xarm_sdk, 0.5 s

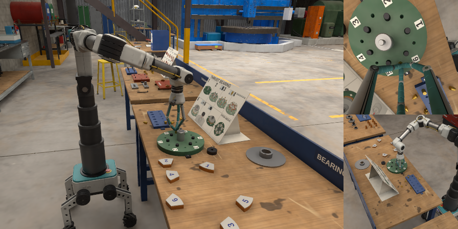R 451 -463 871, 0 1 -100, -48 88 0, 0, tips 0 -3 199, 6 4 199, -5 4 200. Base. Camera 66 -1620 1434, 27 89 -37, 96 -29 1
arm.set_servo_cartesian([451.4, -462.5, 870.9, 179.8, 0.4, -151.2])
arm.set_gripper_position(0)
arm.move_thumb(0.0, -2.6, 198.8)
arm.move_index(5.9, 4.1, 199.3)
arm.move_middle(-5.1, 4.4, 199.9)
base.move(0.0, 0.0, 0.0)

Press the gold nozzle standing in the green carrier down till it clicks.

arm.set_servo_cartesian([449.3, -465.2, 939.2, 179.5, 0.1, -151.2])
arm.move_thumb(0.0, 5.7, 196.6)
arm.move_index(-3.7, -2.4, 195.4)
arm.move_middle(6.4, -3.9, 195.0)
base.move(-0.1, -0.3, 0.0)
